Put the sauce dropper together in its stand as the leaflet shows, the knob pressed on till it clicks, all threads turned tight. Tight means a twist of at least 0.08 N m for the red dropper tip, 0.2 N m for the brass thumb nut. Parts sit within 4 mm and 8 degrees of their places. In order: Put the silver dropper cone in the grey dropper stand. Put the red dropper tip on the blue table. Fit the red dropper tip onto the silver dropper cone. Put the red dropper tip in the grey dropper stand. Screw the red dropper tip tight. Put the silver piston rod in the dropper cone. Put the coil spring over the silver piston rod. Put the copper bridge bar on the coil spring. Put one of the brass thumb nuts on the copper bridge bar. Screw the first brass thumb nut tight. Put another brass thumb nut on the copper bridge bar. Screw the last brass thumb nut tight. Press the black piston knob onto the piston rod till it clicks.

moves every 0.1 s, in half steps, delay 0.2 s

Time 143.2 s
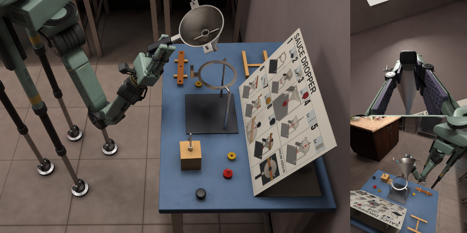C552 R487666441552415494520519404022e418793477

R544478498474520534500e541464440
R544484498479518531500e537466447
R536490500484514522500
R518494502491506511500
R505496502
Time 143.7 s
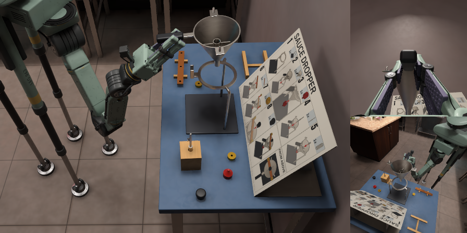C552 R496661440575434500502502400022e427785463

hold
hold
R498510501
R496528501499500496500
R496548501
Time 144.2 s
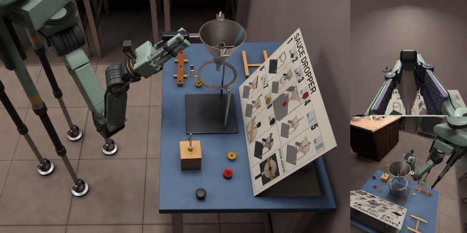C552 R498661440577437501501500400021e427785463

R498560501
R498564501
R498564501
R500564500
R502558499
